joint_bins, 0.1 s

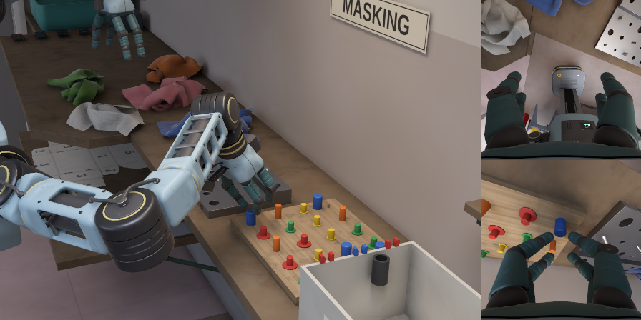R joints 139 84 -122 117 -92 82 122, 474 -372 67, 43 0 -90, 0 100 0, 20, tips 19 -18 131, 19 18 131, -19 18 131, -19 -18 131. L joints 148 5 -134 51 -27 106 -59, 486 103 271, 0 0 -100, 0 -100 0, 112, tips 19 66 131, 19 -66 131, -19 -66 131, -19 66 131. Torso joints 474. Base. Camera -342 -1242 667, 61 68 -40, 75 -67 0

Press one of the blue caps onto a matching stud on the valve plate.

127 129 128 129 127 126 128 28 128 129 128 128 127 128 128 127 128 128 129 128 128 128 128 128 128 128 128 255 128 128 128 128 128 128 128 128 128 128 128 128 128 128 128 128
